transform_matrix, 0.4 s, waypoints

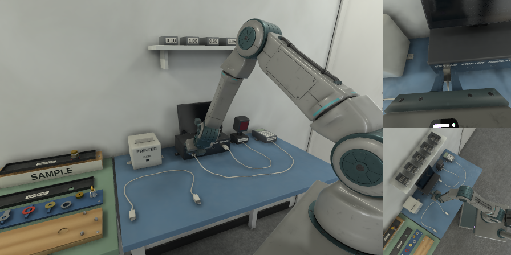R 674 -110 50, 65 -25 -72, -36 -93 0, 17. Camera 52 475 503, 68 -63 -36, -68 -73 0
matrix: 0.671 -0.358 0.650 0.674 -0.259 -0.934 -0.247 -0.110 0.695 -0.002 -0.719 0.050; gripper: 0.017

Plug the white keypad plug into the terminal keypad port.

matrix: 0.669 -0.358 0.652 0.673 -0.258 -0.934 -0.247 -0.110 0.697 -0.003 -0.717 0.051; gripper: 0.038
